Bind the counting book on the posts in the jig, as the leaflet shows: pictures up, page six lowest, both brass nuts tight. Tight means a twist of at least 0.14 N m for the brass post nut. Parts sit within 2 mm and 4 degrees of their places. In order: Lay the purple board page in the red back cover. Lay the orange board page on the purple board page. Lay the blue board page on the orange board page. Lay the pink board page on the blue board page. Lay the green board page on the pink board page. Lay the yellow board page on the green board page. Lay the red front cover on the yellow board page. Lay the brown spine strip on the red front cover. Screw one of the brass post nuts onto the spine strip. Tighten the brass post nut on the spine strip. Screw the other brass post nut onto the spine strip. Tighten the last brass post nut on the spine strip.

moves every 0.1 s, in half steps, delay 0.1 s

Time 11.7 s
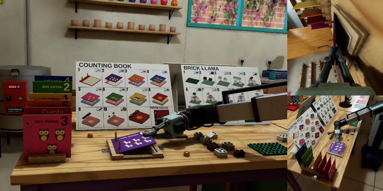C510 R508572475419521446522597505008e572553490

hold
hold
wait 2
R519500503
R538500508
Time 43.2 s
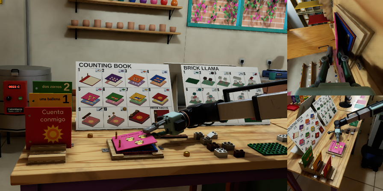C510 R508570475419521446522597505013e573551490

R552486513
R544466513502500501513
R516442513512498503500
R486430514523496508500
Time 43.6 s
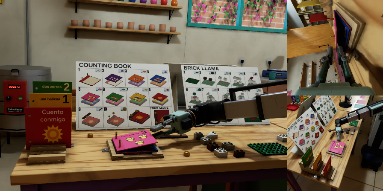C510 R515568477418521446522597505014e579549491

R456438516534494513500
R441456516541494515500
R433470518544496517500
R432476520546496518500
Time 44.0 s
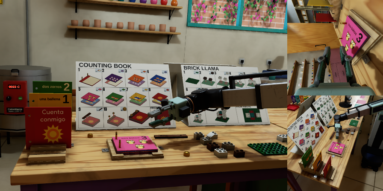C510 R511558480419525448515596523026e575538493

R430478518546494518500
R432478520547494517500
R432476520545496515500
R433476518545496515500
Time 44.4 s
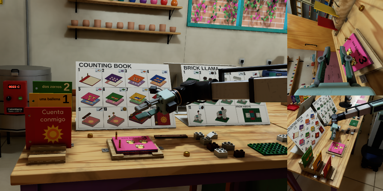C510 R499554483417531453505587548026e564533494

R433476518544496517500
R432476520546494518500
R433478518546494518500
R432476520547494517500
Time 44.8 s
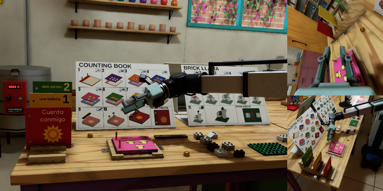C510 R487550486416535459495571570026e554527494

R432476520544496517500
R432476520544496517500
R433476518544496517500
R432476520547496517500
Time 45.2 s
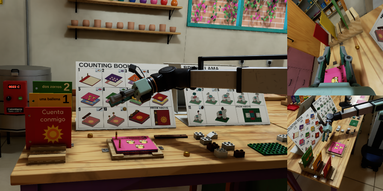C510 R475546490413536466487549586026e545523494

R432476520547494517500
R430476518547494517500
R424480517544494517500
R417484512541496515500
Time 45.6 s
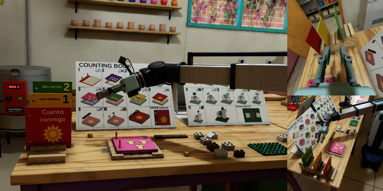C510 R463542493411536473480522596026e535519494

R417498502530498513500
R424508495517500507500
R451512494508500503500
R474508495
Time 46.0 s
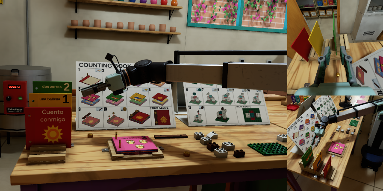C510 R449540494409534478477501597026e523519494

hold
hold
hold
R482506495
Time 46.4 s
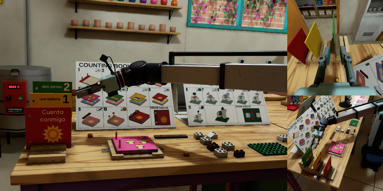C510 R446541494409535479477500597026e519520493

R465514491
R450520488
R450520488
R465512491
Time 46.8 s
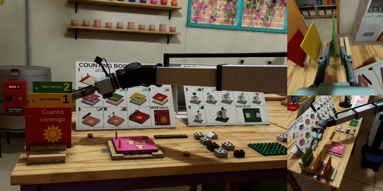C510 R440544493409535479477500597026e515522492

hold
hold
R502498501500500500474
hold
hold
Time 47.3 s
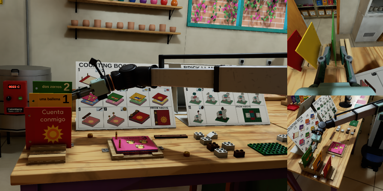C510 R437545492409535479477500597026e511523491

hold
hold
hold
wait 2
R524486507
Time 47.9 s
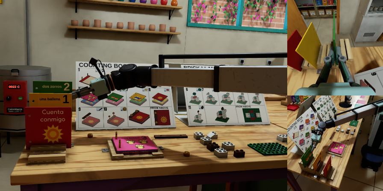C510 R437545492409535478477500597002e511523492

R553474514
R593472523
R618482528
R633492531
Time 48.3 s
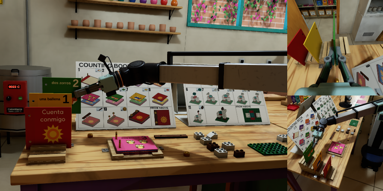C510 R447541494409535479477500597002e518520493

R636494530497500501500
R630498524491500499500
R619504516483500496500
R591512500472502491500
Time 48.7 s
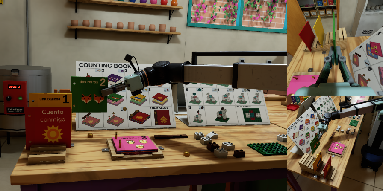C510 R470540499409534478477502597002e540519496

R562518486461502486500
R541522474455502485500
R535524473452502485500
R537522474454502486500
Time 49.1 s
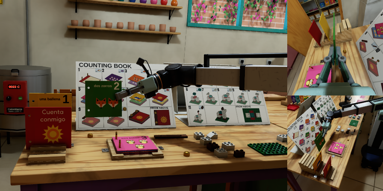C510 R482543497411535471480526594002e551521497

R538522472454502486500
R536522471452502485500
R536522471452502485500
R535522473452502485500
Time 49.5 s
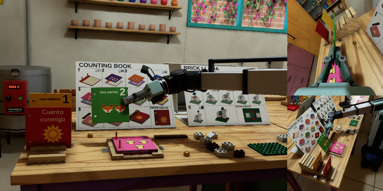C510 R488547492413533463484553583002e556525497

R537522474454504486500
R537522474454504486500
R537522474452502485500
R535522473452502485500
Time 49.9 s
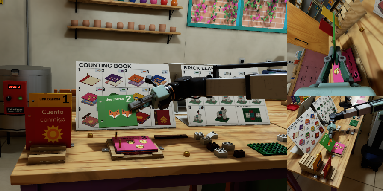C510 R494551487415529456491575566002e561531496

R535522473452502485500
R536522471455502485500
R536522471454502486500
R537522474454502486500
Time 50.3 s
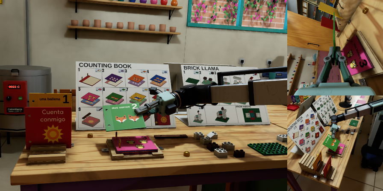C510 R500555482416523450499591542002e566537495

R537522474452502485500
R535522476455502485500
R533526476457502486500
R524538482468502491500
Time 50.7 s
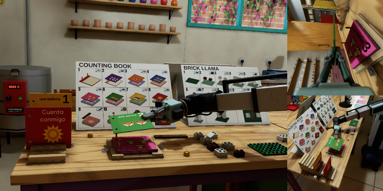C510 R507559478417515446508599515002e571543493

R515546488480500494500
R506538494
R501520498497500498500
R500506500
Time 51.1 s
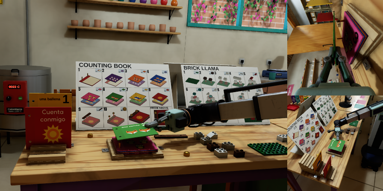C510 R509565476418511444511599503002e574551491

hold
hold
R501506498
R501512498
R498518499501502496500
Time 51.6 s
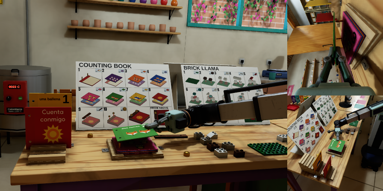C510 R509566476417512445512599503002e574552491

R497516501504502491500
R497514501504500486500
R497510501504500483500
R497506501503500488500
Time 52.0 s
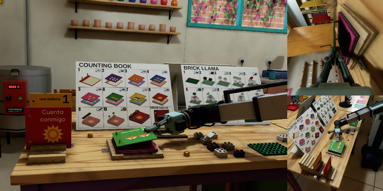C510 R509569476418517445517598504002e573552490

hold
hold
hold
R500502500500500500510
R500502500500500500507
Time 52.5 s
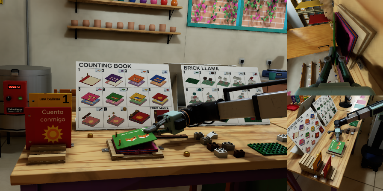C510 R509569476419521446521598505002e573550490

hold
hold
hold
hold
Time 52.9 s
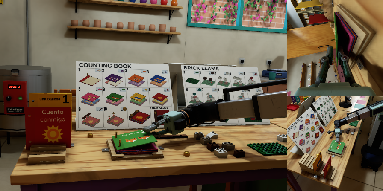C510 R509570476419521446521598505013e573551490

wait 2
R521500504
R539498509
R553486511
R546468511502500501513
R517446507512498503500
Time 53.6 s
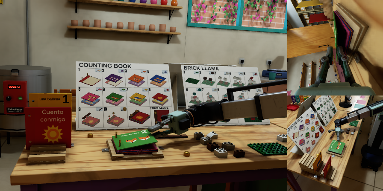C510 R514569477419521446521598505013e577550491

R488434504523498508500
R460442500534496513500
R445462497541494515500
R438478500544494517500
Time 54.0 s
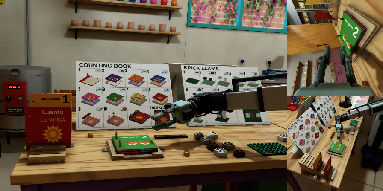C510 R514559478418524447518597517026e578540491

R436486498545494515500
R436486498546496518500
R437486497544496517500
R436484498546496518500
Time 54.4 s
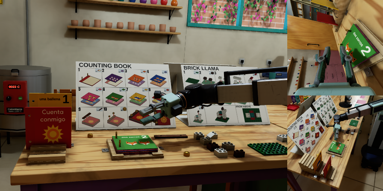C510 R503556477418530451508590542026e569535489

R436484498545494515500
R436484498547494517500
R436486498545494515500
R437484497546496518500
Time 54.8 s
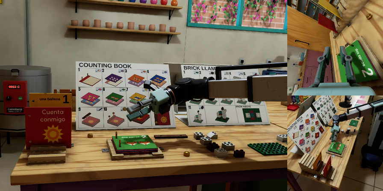C510 R492553477416534457498576565026e559531486

R439484498544496517500
R437484497546496518500
R436486498545494515500
R436486498545494515500
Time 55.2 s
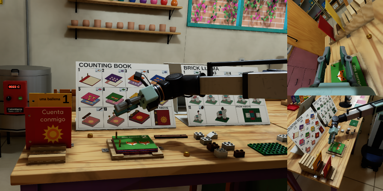C510 R481551477414536464489555583026e551527483

R436484498544494517500
R438484500546496518500
R436484498546496518500
R430488494545496515500
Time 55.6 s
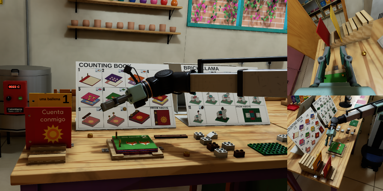C510 R470548477411536471481529594026e542525480

R422492494542496516500
R420504490531496511500
R427512487517498507500
R450514488
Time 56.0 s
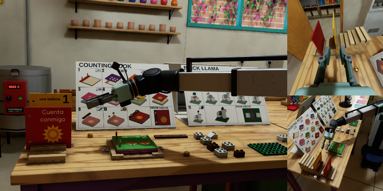C510 R457547476409535478477503597026e531525476

R476508493502500501500
hold
hold
hold
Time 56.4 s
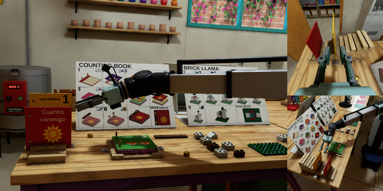C510 R451548474409534478477500597026e525526475

R482508495
R462514492
R448520487
R450518488
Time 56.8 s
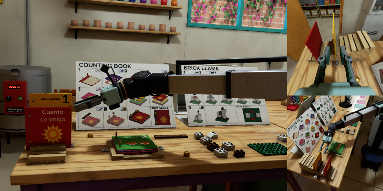C510 R449549474409534478477500597026e523527475

R467512492
hold
hold
R500498500500500500474
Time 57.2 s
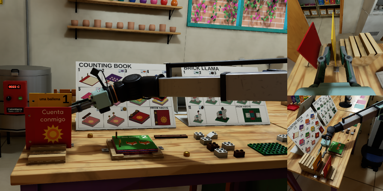C510 R442552472409534478477500597026e516529474

hold
hold
hold
hold
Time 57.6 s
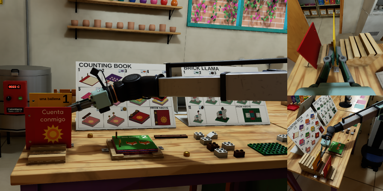C510 R442552472409534478477500597002e516529474

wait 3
R521486504
R546472511
R583470519
R608478526
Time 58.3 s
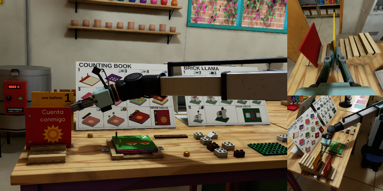C510 R445550473409534478477500597002e519528474

R623490529
R626494531
R627496529496500499500
R624498527492500497500
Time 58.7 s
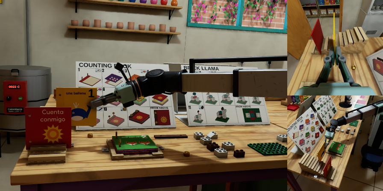C510 R464547478409534478477500597002e538525477

R599504518480502494500
R568510507468502491500
R540514498458502487500
R529514495457502486500
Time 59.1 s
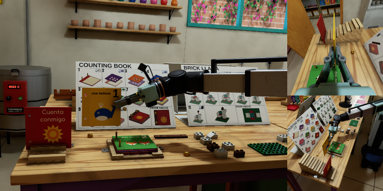C510 R483547481409534476478510597002e555525481

R529514495457502486500
R530514494457502486500
R529516493456502487500
R529514493454502486500
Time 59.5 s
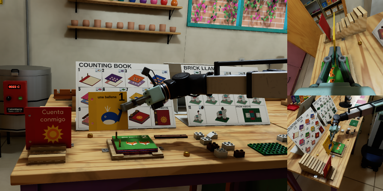C510 R488550480412534468481537591002e558527484

R528516494456502487500
R529514495457502486500
R528514494457502486500
R528512494457504486500
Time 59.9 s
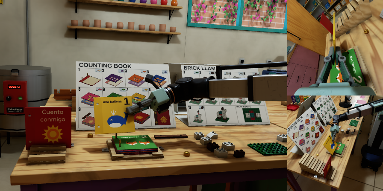C510 R493552479414532460486561578002e561531486

R528514494456504487500
R530514494456502487500
R530514494456502487500
R530514494457502486500
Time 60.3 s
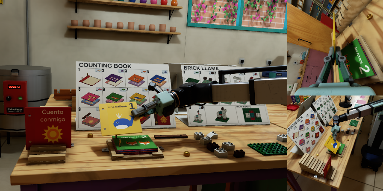C510 R498555478415527454493580559002e565535488

R528514494457502486500
R528514494457502486500
R528514494456502487500
R529514495456502487500
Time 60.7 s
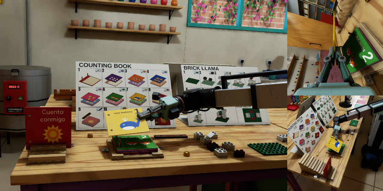C510 R503557477417521449501593536002e569540490

R528516494457502486500
R527520496460502488500
R519532496471502490500
R513542499482502495500
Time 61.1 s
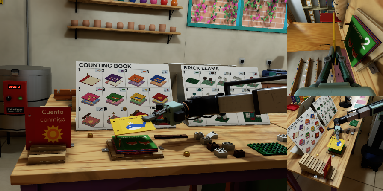C510 R507560476417514445509599511002e572546491

R504534501
hold
R500506500
hold
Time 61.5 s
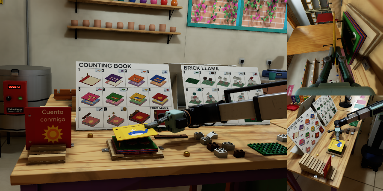C510 R509566476417511445511599503002e574552491

hold
R499504497
R499510497
R499514497499500497500
R500514500501500496500
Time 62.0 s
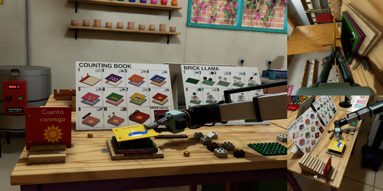C510 R509566476417511445511599503002e574553491

R499510502501500491500
R497508501503500488500
R497504501504500486500
R498504499504502486500
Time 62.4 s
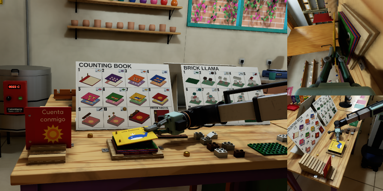C510 R509568476418515445516599504002e573553491

R498502499
hold
hold
R500500500500500500510
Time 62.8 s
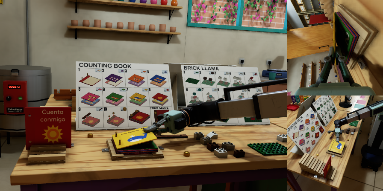C510 R509569475418521446522597505002e573550490

R500500500500500500507
hold
hold
hold
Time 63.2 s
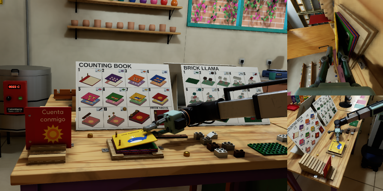C510 R509569475418521446522597505013e573550490

hold
R518502505
R539500509
R552486513
R547468509502498501513
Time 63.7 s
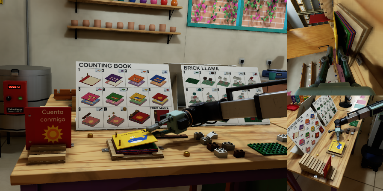C510 R512569476418521446522597505013e575550490

R518448502512498503500
R490438493523496508500
R462448485534496513500
R449470478541494515500
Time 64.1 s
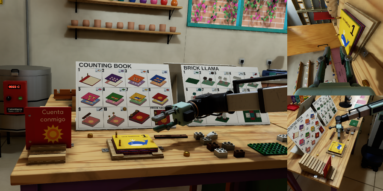C510 R515560476419523447519597514026e580543490

R442486478544494517500
R442494476547494517500
R442492478546496518500
R443494477544496517500
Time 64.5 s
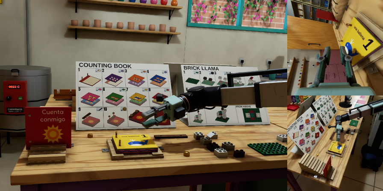C510 R505557473418529451509591539026e572537486

R442494478544496517500
R442494478545494515500
R442492478547494517500
R442492478547494517500
